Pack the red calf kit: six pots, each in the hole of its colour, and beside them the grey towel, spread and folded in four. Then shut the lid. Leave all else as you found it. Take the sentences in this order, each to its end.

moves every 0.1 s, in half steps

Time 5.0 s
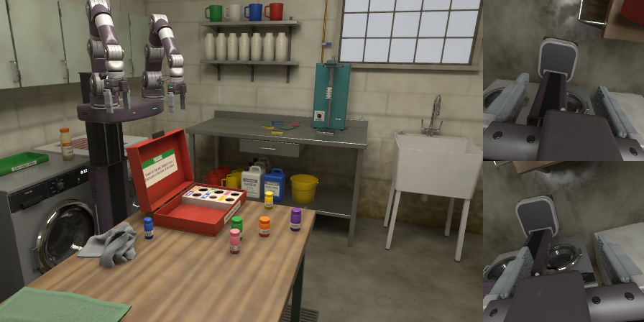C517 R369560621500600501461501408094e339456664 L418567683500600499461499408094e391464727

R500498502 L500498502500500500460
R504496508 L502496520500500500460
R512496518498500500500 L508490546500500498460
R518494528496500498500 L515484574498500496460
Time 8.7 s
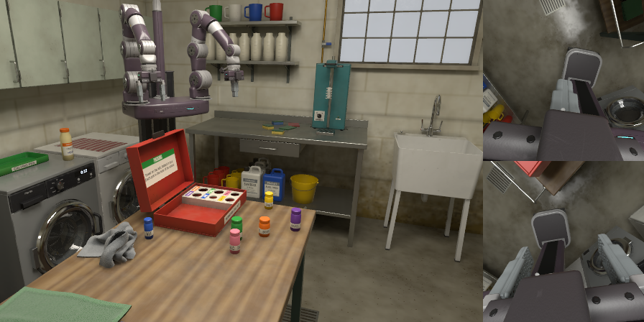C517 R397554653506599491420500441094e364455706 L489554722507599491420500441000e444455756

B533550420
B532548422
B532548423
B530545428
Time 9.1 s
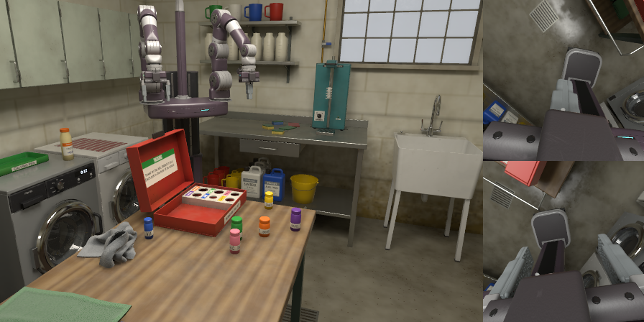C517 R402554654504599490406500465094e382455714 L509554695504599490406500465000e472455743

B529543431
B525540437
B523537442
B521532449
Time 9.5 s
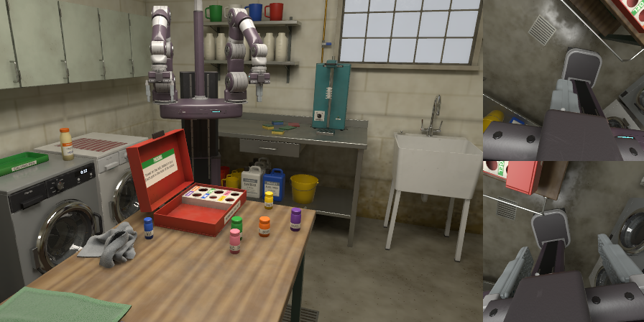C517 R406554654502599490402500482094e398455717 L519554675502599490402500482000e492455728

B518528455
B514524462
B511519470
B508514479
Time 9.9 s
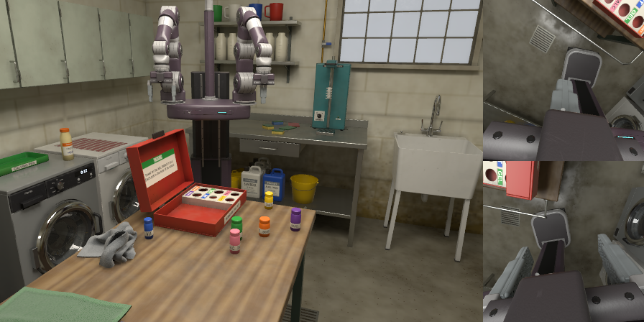C517 R408554654500599490400500496094e408455717 L523554659501599490400500496000e503455717

B505508488
B502504495
B500504497
B500509494
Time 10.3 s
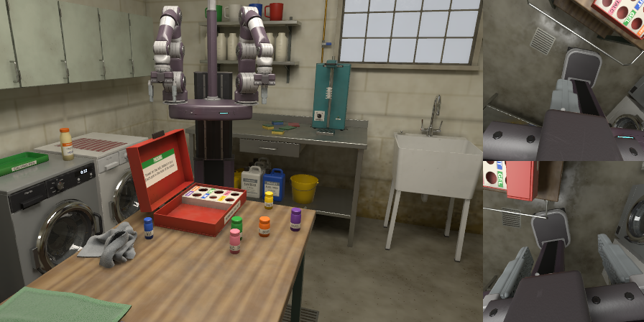C517 R408554654500599490400500499094e410455717 L523554656500599489400500499000e505455714

B500517490
B500523486
B500530481
B501536477
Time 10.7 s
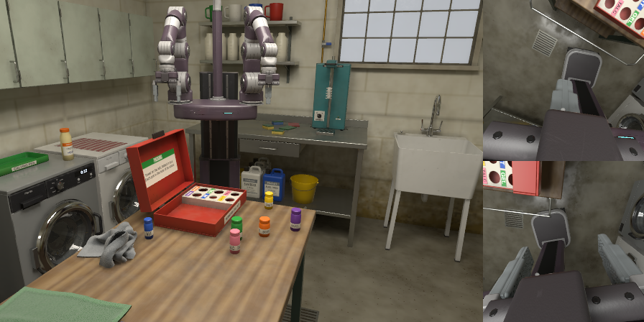C517 R414554657500599490400500503094e420455719 L529554654500599489400500503000e514455712

B501542474
B501546471
B502551468
B502554466
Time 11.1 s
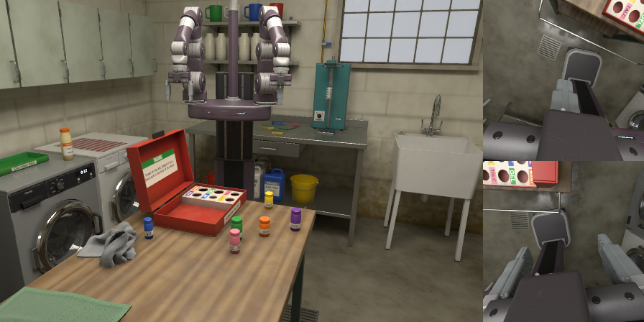C517 R428554660499599490401500512094e439455722 L542553647499599489401501512000e533455706

B502558463
B502562460
B502565459
B502566459
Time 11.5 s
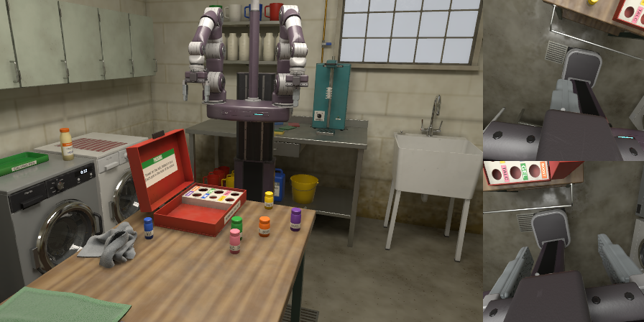C517 R448554663498599490403500524094e466455723 L559554636498599489403500524000e557455696

B503567458
B503568457
B503568457
B503568457
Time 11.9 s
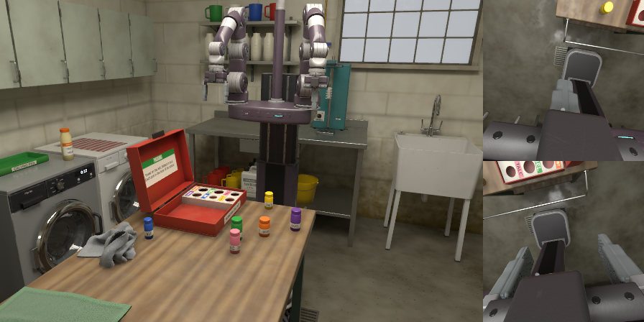C517 R469554663496599490407500536094e495455720 L576554621496599490407500537000e582455682

B503566458
B502565459
B502562461
B502558464
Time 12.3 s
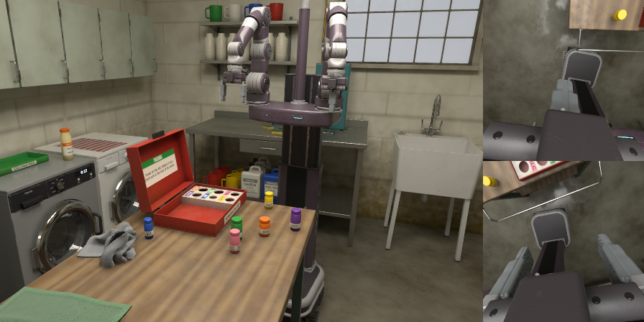C517 R490554660495599491412500548094e522455714 L591554605495599491412500548000e603455665

B502555465
B501550468
B501546471
B501541474
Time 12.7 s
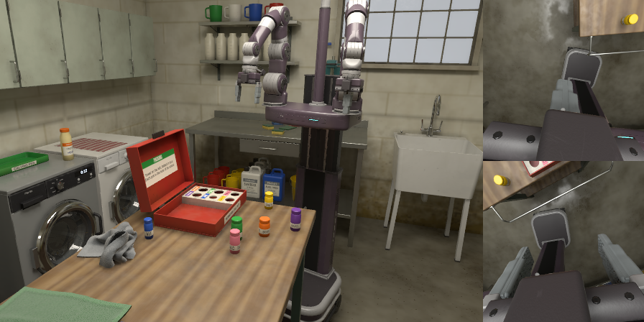C517 R506554656494599492418500557094e543455707 L601554591494599491418500557000e619455650

B501536477
B501529482
B500523486
B500517489
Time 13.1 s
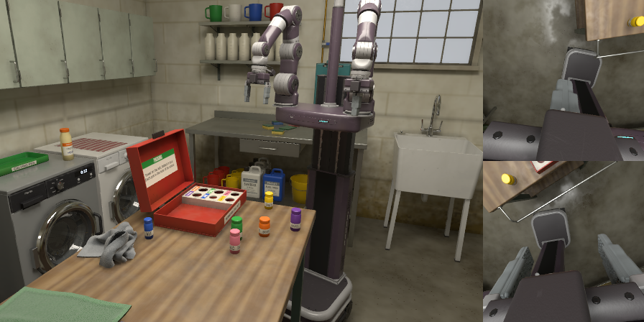C517 R515554653493599492421500561094e555455701 L606554583493599492421500561000e627455640

B500511493
B500504497
B500504496
B499509491
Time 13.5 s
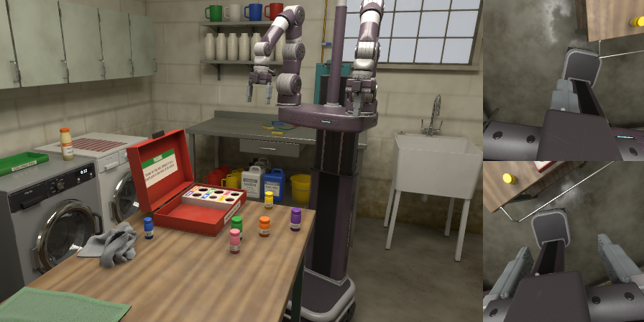C517 R517554653493599492422500563094e558455700 L606554581493599491422500563000e629455637

B498515484
B498522478
B498529471
B497535465
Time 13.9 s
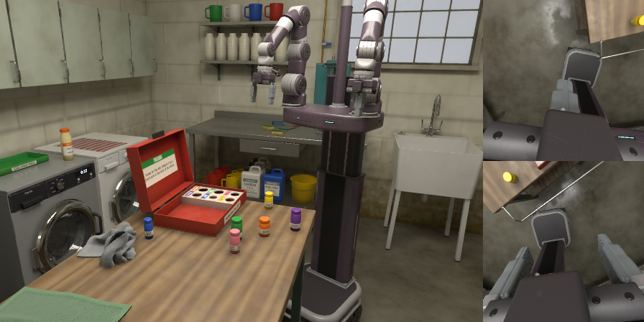C517 R522554654493599492427500568094e567455698 L607553576493599492427501568000e634455630

B497540460
B497545454
B497549449
B497554445
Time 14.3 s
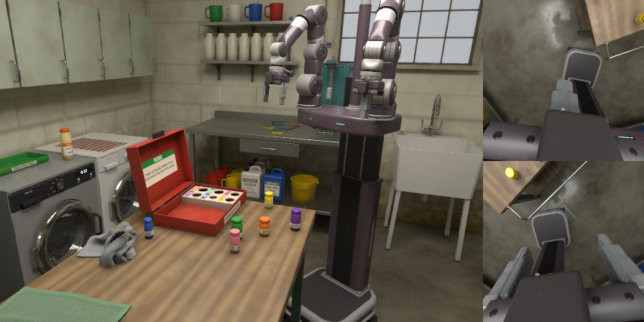C517 R536554654492599493437500577094e586455690 L608553565492599493437501577000e643455615

B497558441
B497560438
B497564435
B497566433
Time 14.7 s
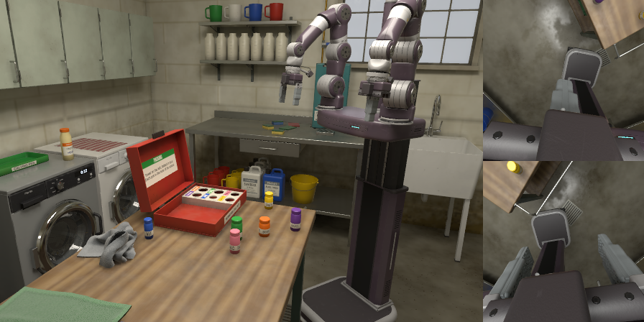C517 R551554651491599495451500587094e610455677 L608553551491599494451500587000e651455591

B497567432
B497569430
B497569429
B497568431
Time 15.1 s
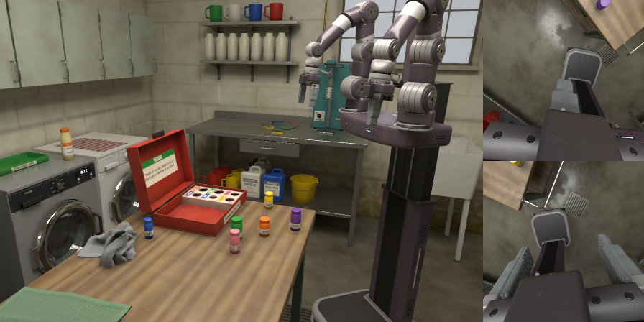C517 R572554642490599497473500596094e633455656 L603554531490599497473500596000e654455564

B497567432
B497567432
B497563436
B497561438
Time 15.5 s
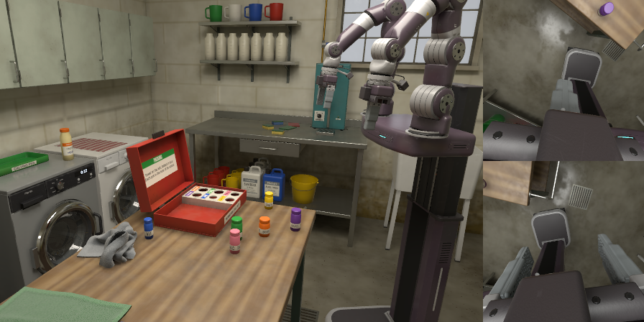C517 R588554630489599499493500600094e650455632 L596554515489599499493500600000e652455537

B497558440
B497553446
B497550450
B497544455
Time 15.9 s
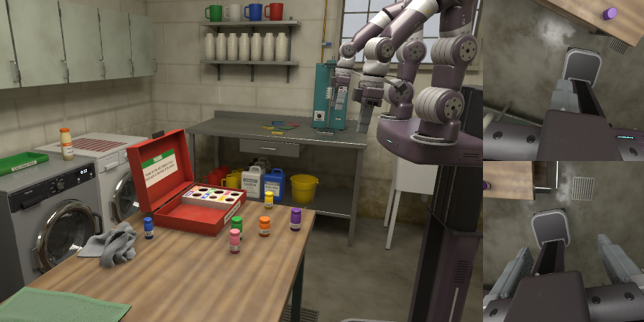C517 R598554618490599501511500599094e660455609 L586554504489599501511500599000e646455516

B498539459
B498533466
B498528472
B498522478
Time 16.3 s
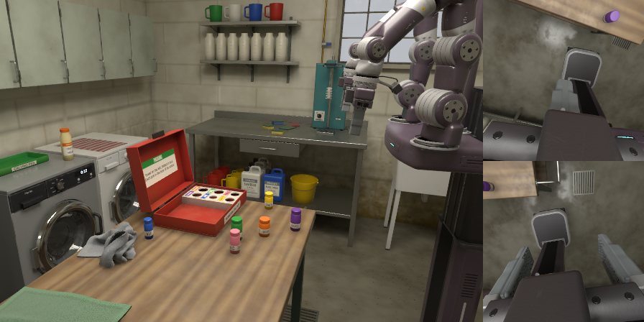C517 R603554611490599502521500598094e664455594 L580554499490599502521500598000e640455503

B498516484
B499509490
B500504496
B501507499
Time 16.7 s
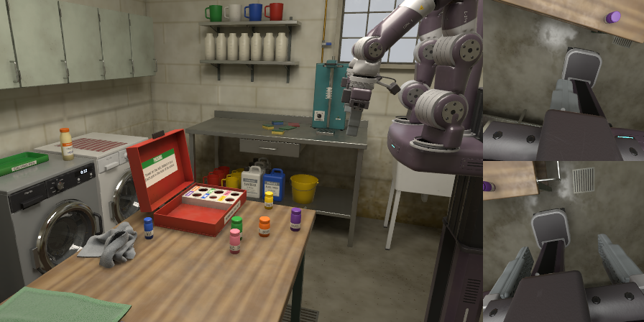C517 R606554608490599503525500597094e665455590 L577554496490599503525500597000e638455499

B503516498
B505526496
B507536495
B509545494
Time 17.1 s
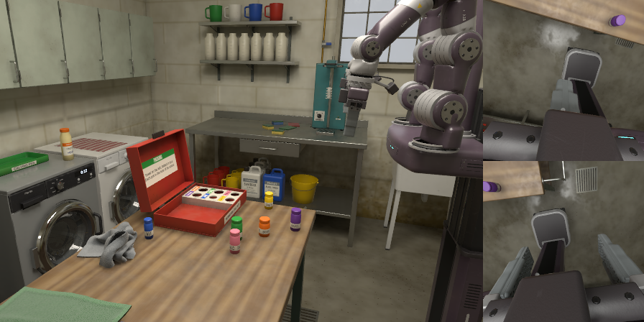C517 R602554600490599502526500597094e661455580 L573553489489599502526501597000e633455489

B510552493
B511558491
B512560491
B513563491
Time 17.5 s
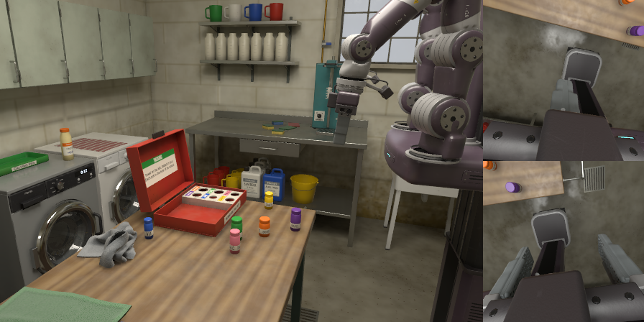C517 R592554578490599503528500596094e651455557 L560554467490599503528500596000e620455467

B513563491
B512561491
B511558491
B511554492
